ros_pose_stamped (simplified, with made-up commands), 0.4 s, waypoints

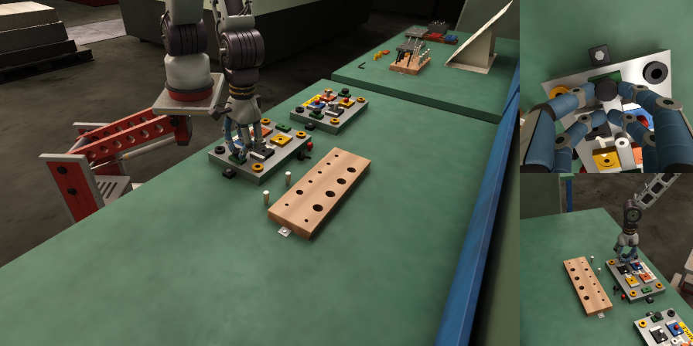R 499 -393 62, -1 1 -100, -66 75 1, 22, tips 18 -19 147, 18 19 147, -18 8 144, -18 -7 143. Base. Camera 553 -1070 503, -1 79 -61, 100 3 2
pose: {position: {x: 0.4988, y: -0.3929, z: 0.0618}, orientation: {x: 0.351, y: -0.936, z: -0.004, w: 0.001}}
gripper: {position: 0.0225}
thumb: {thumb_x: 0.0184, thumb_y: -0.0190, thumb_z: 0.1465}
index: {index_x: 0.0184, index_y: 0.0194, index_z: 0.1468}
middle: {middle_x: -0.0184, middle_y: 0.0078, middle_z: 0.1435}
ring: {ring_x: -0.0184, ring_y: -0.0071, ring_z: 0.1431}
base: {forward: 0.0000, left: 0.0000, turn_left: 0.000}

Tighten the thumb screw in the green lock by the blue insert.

pose: {position: {x: 0.4934, y: -0.3891, z: 0.0618}, orientation: {x: 0.517, y: -0.856, z: -0.005, w: 0.000}}
gripper: {position: 0.0250}
thumb: {thumb_x: 0.0184, thumb_y: -0.0197, thumb_z: 0.1470}
index: {index_x: 0.0184, index_y: 0.0202, index_z: 0.1473}
middle: {middle_x: -0.0184, middle_y: 0.0084, middle_z: 0.1430}
ring: {ring_x: -0.0184, ring_y: -0.0075, ring_z: 0.1432}
base: {forward: 0.0001, left: 0.0000, turn_left: 0.000}
